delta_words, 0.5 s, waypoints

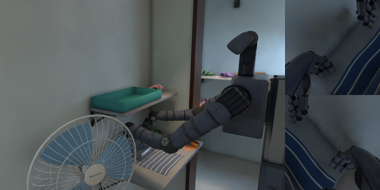R -34 629 1375, -1 100 0, -96 -1 26, 43, tips 15 18 124, 21 76 125, 4 76 125, -12 77 122, -28 79 110. L -132 629 1224, 0 100 0, 63 0 -78, 44, tips 15 -17 124, 21 -77 125, 4 -77 125, -12 -77 122, -27 -79 110. Base. Camera 1419, 0 21 98, 100 0 0

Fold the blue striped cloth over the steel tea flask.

R right 5 near 5 open 16t500490500i500510500m500510500r500510500l500510500 L right 6 near 5 open 15t500510500i500491500m500490500r500490500l500493500
